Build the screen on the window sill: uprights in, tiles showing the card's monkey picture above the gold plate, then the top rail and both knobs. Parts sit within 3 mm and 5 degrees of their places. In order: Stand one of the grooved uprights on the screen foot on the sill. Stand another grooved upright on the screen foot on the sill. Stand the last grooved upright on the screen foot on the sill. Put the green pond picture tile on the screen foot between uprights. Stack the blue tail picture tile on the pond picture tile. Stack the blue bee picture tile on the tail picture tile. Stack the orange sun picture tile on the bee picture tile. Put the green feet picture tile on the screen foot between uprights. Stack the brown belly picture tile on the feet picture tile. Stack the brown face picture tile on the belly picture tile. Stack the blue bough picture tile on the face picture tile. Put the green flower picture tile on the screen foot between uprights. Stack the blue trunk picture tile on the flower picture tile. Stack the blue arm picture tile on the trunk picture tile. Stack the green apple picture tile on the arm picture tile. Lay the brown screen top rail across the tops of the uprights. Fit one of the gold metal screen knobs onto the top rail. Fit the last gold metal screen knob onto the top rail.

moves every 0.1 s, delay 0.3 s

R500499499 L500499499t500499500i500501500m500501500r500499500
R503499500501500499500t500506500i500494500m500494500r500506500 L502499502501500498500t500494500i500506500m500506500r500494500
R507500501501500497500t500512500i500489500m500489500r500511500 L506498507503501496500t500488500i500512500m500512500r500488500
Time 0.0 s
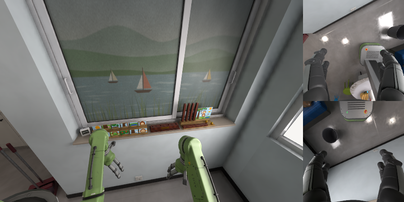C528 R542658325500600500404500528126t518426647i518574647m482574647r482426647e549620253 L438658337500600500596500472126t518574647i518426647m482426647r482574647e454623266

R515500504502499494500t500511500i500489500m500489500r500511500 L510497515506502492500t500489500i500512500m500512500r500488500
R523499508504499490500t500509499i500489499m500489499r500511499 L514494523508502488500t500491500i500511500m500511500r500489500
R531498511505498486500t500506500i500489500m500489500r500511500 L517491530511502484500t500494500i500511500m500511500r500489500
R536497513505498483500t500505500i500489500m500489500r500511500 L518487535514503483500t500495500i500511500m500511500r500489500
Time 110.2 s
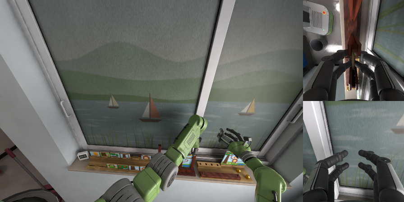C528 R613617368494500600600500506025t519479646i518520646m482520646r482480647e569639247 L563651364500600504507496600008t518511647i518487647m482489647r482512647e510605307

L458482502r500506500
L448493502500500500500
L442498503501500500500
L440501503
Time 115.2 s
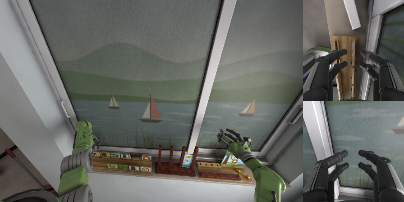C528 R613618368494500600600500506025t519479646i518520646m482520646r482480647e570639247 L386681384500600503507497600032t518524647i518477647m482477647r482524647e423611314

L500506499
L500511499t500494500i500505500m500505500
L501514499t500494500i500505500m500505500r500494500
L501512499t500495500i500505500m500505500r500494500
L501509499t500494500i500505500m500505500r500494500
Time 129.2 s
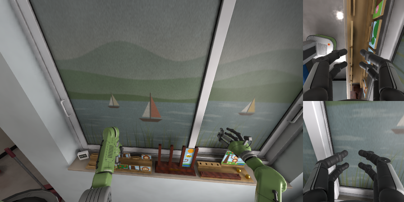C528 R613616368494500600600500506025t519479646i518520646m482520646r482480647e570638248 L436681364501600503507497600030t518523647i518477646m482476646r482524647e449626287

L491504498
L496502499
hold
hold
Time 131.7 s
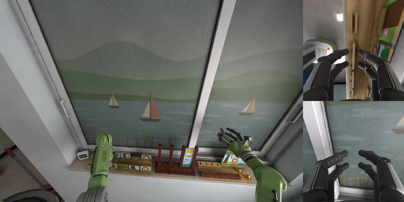C528 R613616368494500600600500506025t519479646i518520646m482520646r482480647e570638247 L426693364500600503507497600016t518515647i518483647m482482647r482516647e447630288

Lt500495500i500506500m500506500r500494500
Lt500495500i500506500m500506500r500494500
Lt500498499i500503499m500502499r500497499
Lt500490495i500514493m500514493r500487493
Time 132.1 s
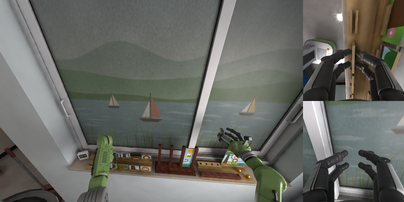C528 R613616368494500600600500506025t519479646i518520646m482520646r482480647e570638247 L426695364500600503507497600004t518509647i518488647m482488647r482510647e447631288

Lt500482490i500526485m500525486r500476486
L500498499t500477486i500533479m500532480r500469480
L500494499r500470481
L500488499t500478487
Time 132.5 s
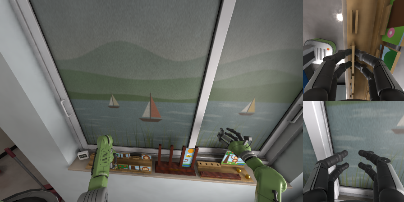C528 R613616368494500600600500506025t519479646i518520646m482520646r482480647e570638248 L426695364500600503507497600001t518507647i518490647m482490647r482508647e447631288

L500477499r500471482
L501468498
L505461499
L511459499
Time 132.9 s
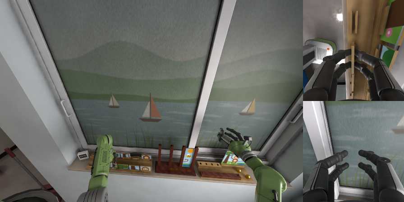C528 R613616368494500600600500506025t519479646i518520646m482520646r482480647e570638247 L426691364500600503507497600000t518506646i518491647m482491646r482507646e447629288

L522459499501500500500
L532462498
L540465498501500499500
L546467498501500499500
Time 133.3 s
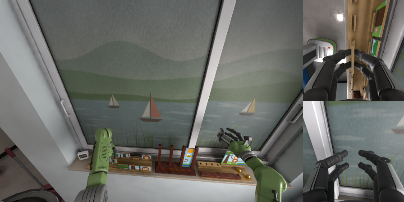C528 R613616368494500600600500506025t519479646i518520646m482520646r482480647e570638248 L430675365500600504507496600000t518506646i518491647m482491646r482507646e448623287

L548468498502501499500
L548469498
Re501499501 L547469499501500500500e515490505
Re501498501 L548468499502500500500e516492508
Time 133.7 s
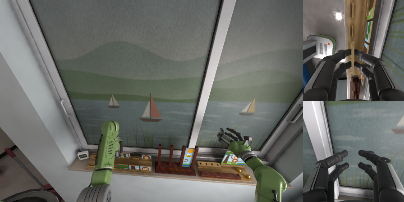C528 R613616368494500600600500506025t519479646i518520646m482520646r482480647e570638248 L449659364500600507507493599000t518506646i518491647m482491646r482507646e454618286

L547468499502500499500e516489508
L547468498
L548471498501500499500
L549474497
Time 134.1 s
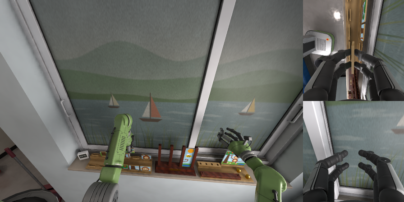C528 R613616368494500600600500506025t519479646i518520646m482520646r482480647e570638247 L467648364500600509507491599000t518506646i518491647m482491646r482507646e461614288

L551480497500500498500
L553486497499500497500
L554492496497500496500
L555495495496500496500e523491513
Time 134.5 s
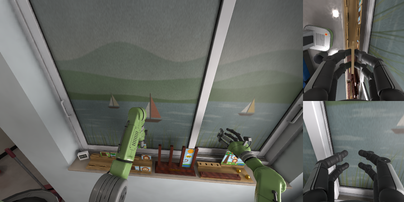C528 R613617368495500600600500505025t519479646i518520646m482520646r482480647e570638247 L487637364501599511507489599000t518506646i518491647m482491646r482507646e469607291

Re501503502 L555497496497501496500e524488511
L555498496497501496500e524486511
Re501501501 L554498496497500496500e525485511
L552497496498500496500e526489513
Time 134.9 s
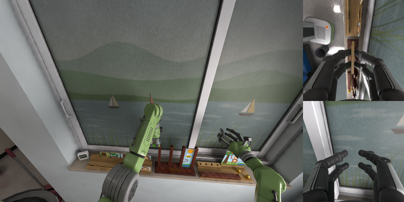C528 R613617368495500600600500505025t519479646i518520646m482520646r482480647e570639247 L511635363505600506507494600000t518506646i518491647m482491646r482507646e479603296

L545499497498500497500e524494511
L537499498499500497500
L524498500
L512499500
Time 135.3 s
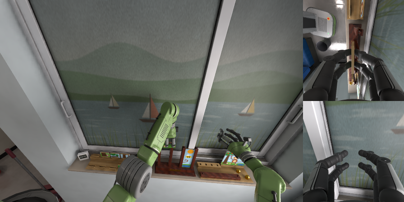C528 R613617368495500600600500505025t519479646i518520646m482520646r482480647e570639247 L536634361509600501507498600000t518506646i518491647m482491646r482507646e489597300

L504499500
L500500499
hold
hold
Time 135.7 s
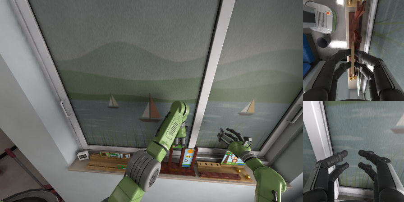C528 R613617368494500600600500506025t519479646i518520646m482520646r482480647e570639247 L543633361510599501507498600000t518506646i518491647m482491646r482507646e493597302

hold
hold
hold
hold
hold
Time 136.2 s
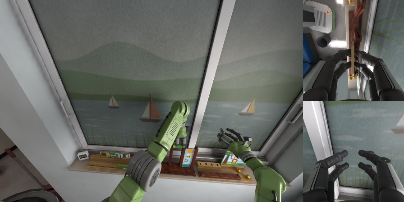C528 R613617368494500600600500506025t519479646i518520646m482520646r482480647e570639247 L543634362511599501507498600000t518506646i518491647m482491646r482507646e493597302

hold
hold
L497499499
hold
hold
L498499499
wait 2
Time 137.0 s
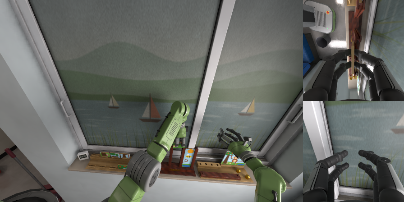C528 R613617368494500600600500506025t519479646i518520646m482520646r482480647e570639247 L543633362511599501507498600000t518506646i518491647m482491646r482507646e493597302

L499499501
L499499503500500501500
L499499504499501501500
L500500504
L500499505
L500500505500500501500
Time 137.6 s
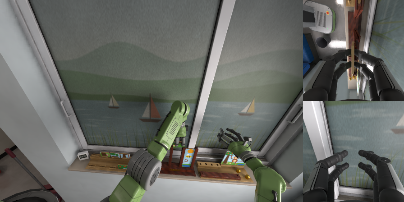C528 R613617368494500600600500506025t519479646i518520646m482520646r482480647e570639247 L543633363510600500508499600000t518506646i518491647m482491646r482507646e494596303

L499500503499501501500
L499501502
L498503500
L497503499
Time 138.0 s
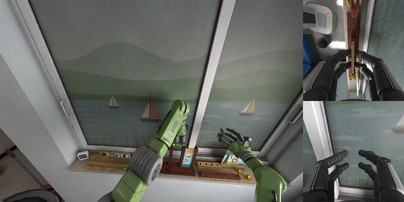C528 R613617368494500600600500506025t519479646i518520646m482520646r482480647e570639247 L544634365509600499508500600000t518506646i518491647m482491646r482507646e495594305

L495503499
L494502499
L495502499500500502500
L498503499501500503500
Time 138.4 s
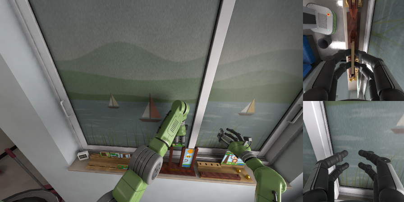C528 R613617368494500600600500506025t519479646i518520646m482520646r482480647e570639247 L543635366509600499509500600000t518506646i518491647m482491646r482507646e495595306

L501503499501500505500
L501505498500500505500i500533479m500530482r500471483
L501504499500500504500
L501505499501500503500
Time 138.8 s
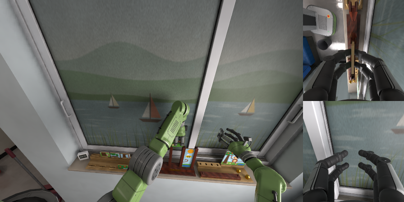C528 R613617368494500600600500506025t519479646i518520646m482520646r482480647e570639247 L543637366504600500509500600000t518506646i518491647m482491646r482507646e496595305

L501504499501500503500
L501503498
hold
hold
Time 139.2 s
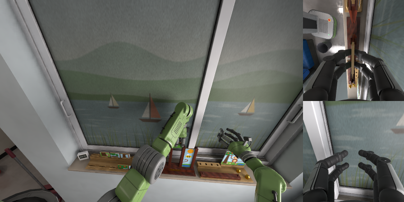C528 R613617368494500600600500506025t519479646i518520646m482520646r482480647e570639247 L543639366499600500509500600000t518506646i518491647m482491646r482507646e498594306

hold
L498502499t500483491i500526485m500524488r500478489
L498506499501499500500t500487493i500522488m500518491r500483492
L497513498502499499500t500490495i500518491m500515493r500487494
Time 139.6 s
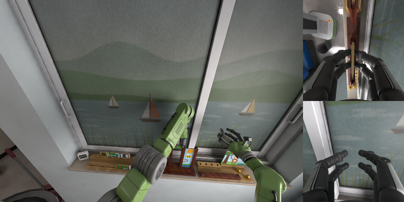C528 R613617368494500600600500506025t519479646i518520646m482520646r482480647e570639247 L544640366498600500509500600000t518506646i518491647m482491646r482507646e499594306

L497517497504500498500t500491496i500515493m500512495r500490496
L497519497507500498500t500492497i500513494m500510496r500492497
L498519497511499498500t500493497i500511495m500508497r500493497
L498519496515499498500t500494497i500510495m500507497r500493497
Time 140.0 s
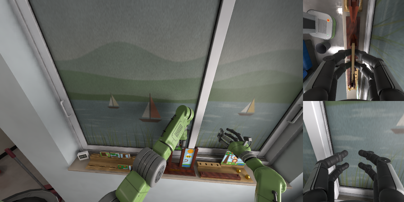C528 R613617368494500600600500506025t519479646i518520646m482520646r482480647e570639247 L544644365500600503508497600001t518507646i518491647m482491646r482508646e497600304

L498518496518500499500t500494497i500509496m500506498r500494497
L498517496519500499500i500508497m500505499r500494498
L499518496519500499500i500507498
L499519497519500498500t500494498i500506498m500504499r500494498
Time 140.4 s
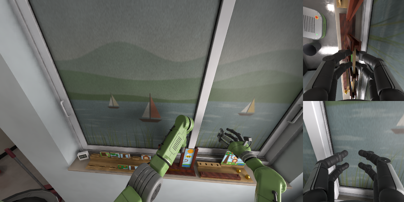C528 R613617368494500600600500506025t519479646i518520646m482520646r482480647e570639247 L543652365502597523507477597002t518509647i518491646m482491646r482509647e494614295

L498521498517500498500
L498525498513500499500m500503499r500493497
L498529499509500500500i500505498
L499534499
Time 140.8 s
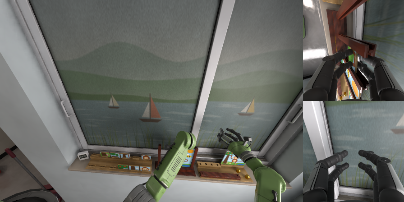C528 R613617368494500600600500506025t519479646i518520646m482520646r482480647e570639248 L544660365504588547506453588003t518510648i518491646m482491647r482510648e489629284

L499537500502500500500
L499538500t500492496r500493497
L498536500i500505499
L498530500
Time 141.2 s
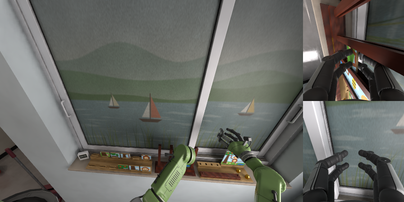C528 R613617368494500600600500506025t519479646i518520646m482520646r482480647e570639248 L544673365504584554506446584004t519511648i518491646m482490647r482511648e486636280

L498525500
L498516500
L498510500
hold
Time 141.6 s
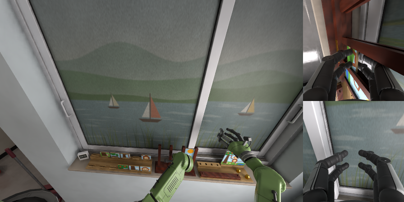C528 R613617368494500600600500506025t519479646i518520646m482520646r482480647e570639248 L544686365504584554506446584005t519511648i518490646m482490647r482510648e485640278

hold
hold
Lt500496498i500502499m500502499r500496498
L498499500t500501500i500501500m500501500r500499500
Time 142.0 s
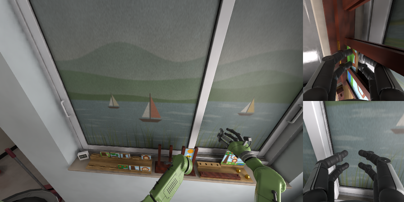C528 R613617368494500600600500506025t519479646i518520646m482520646r482480647e570639248 L544689365504584554506446584005t519511648i518490646m482490647r482510648e485641278

L498495500i500499500m500499500r500501500
L498490498t500501500i500498500m500498500r500502500
L498485493t500502500i500497500m500497500r500502500
L498482486t500503500i500497500m500497500r500503500
L496482477t500508499i500492500m500492500r500509499
L492483471t500511498i500488500m500488500r500511497
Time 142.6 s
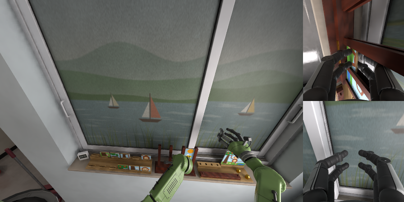C528 R613617368494500600600500506025t519479646i518520646m482520646r482480647e570639247 L543684363504584554506445584011t519515648i518488646m482488647r482514649e484640277

L484486474499500500500t500508499i500491500m500491500r500509499
L475490480498500500500r500504499
L463494490
Re500501501 L453497498497500501500t500499500e474500487
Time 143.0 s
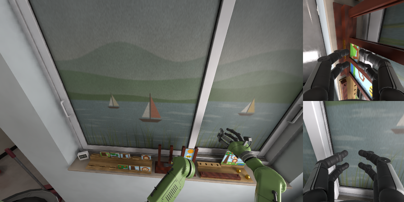C528 R613617368494500600600500506025t519479646i518520646m482520646r482480647e570639248 L540679354504584554506446584030t518524647i518478646m482478647r482523647e479641271

L446498503496500501500
L445498505
L447498506496499501500
L450498507495499501500
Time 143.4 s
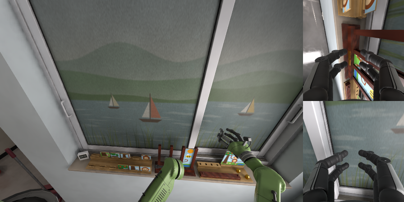C528 R613618368494500600600500506025t519479646i518520646m482520646r482480647e570640248 L522678352504586551507449586031t518524647i518477647m482477647r482523646e469643265

L459497511492500501500
L469497515489500501500
L479496519486499502500
L486497521483499502500
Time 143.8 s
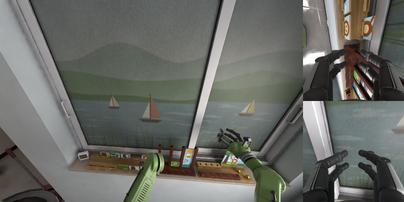C528 R613618368494500600600500506025t519479646i518520646m482520646r482480647e570640248 L502677355504590544507456589031t518523647i518477647m482477647r482523646e463642263

L490497523482500502500
L491497524482500502500
L491500524485500501500
L490503523489500501500
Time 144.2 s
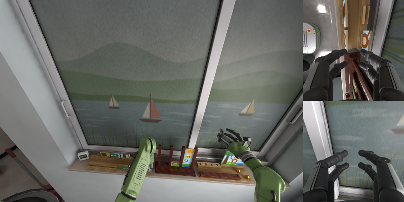C528 R613618368494500600600500506025t519479646i518520646m482520646r482480647e570640248 L495676363502598522507478597031t518523647i518477647m482477647r482523646e467635279

L490507521494500501500
L491509518497500500500
L494508513
L496504508
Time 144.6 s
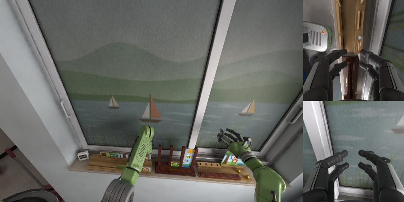C528 R613618368494500600600500506025t519479646i518520646m482520646r482480647e570640247 L491679373500600504508496600031t518523647i518477647m482477647r482523646e470627296

L498502503
hold
hold
hold
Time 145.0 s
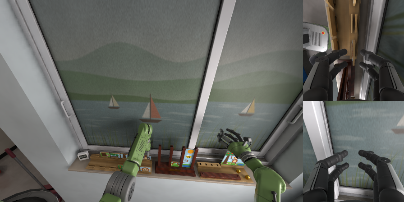C528 R613618368494500600600500506025t519479646i518520646m482520646r482480647e570640247 L490681377500600503508497600031t518523647i518477647m482477647r482523646e470626300

hold
hold
hold
hold
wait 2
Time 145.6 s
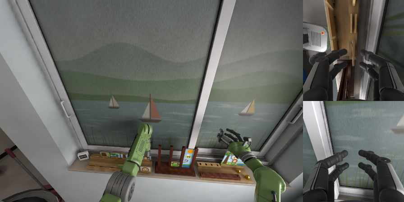C528 R613618368494500600600500506025t519479646i518520646m482520646r482480647e570640247 L490681377500600504508496600031t518523647i518477647m482477647r482523646e470626300

hold
L500499499
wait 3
L500503500t500494500i500505500m500505500r500496500
L499507500
L499512500t500494500i500505500m500505500r500496500
L499515499t500494500i500505500m500505500r500496500
L499513499t500494500i500505500m500505500r500496500
L499510499t500494500i500505500m500505500r500496500
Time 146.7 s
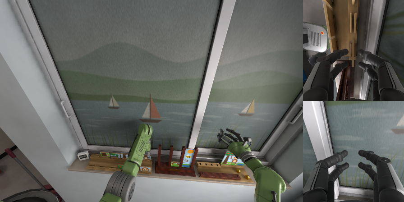C528 R613618368494500600600500506025t519479646i518520646m482520646r482480647e570640247 L490685377500600504507496600020t518517647i518481647m482481647r482520646e470627300

Lt500494500i500505500m500506500r500496500
Lt500494500i500505500m500505500r500496500
Lt500494500i500505500m500506500r500496500
Li500505500m500506500r500496500
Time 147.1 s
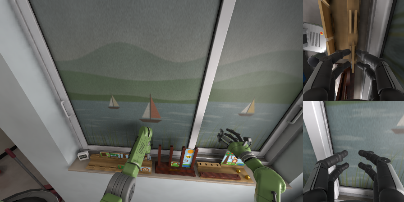C528 R613618368494500600600500506025t519479646i518520646m482520646r482480647e570640247 L490688377500600503507497600008t518510647i518486647m482486647r482516646e470629300

Lt500500499i500500499m500501499r500496500
Li500500499r500496500
Lm500500499r500496500
Lr500495500
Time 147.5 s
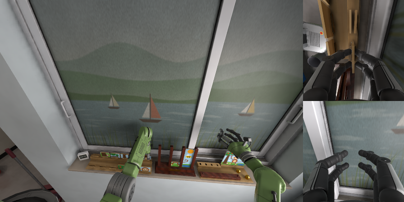C528 R613618368494500600600500506025t519479646i518520646m482520646r482480647e570640247 L490688377500600504508496600004t519508648i518489647m482490648r482511646e470629300

L500495499t500496498i500506498m500506498r500495498
L500488498t500487494i500518492m500519491r500484492
L499478498t500480489i500529484m500530483r500474484
L499469498t500479488i500530482m500532481r500471482
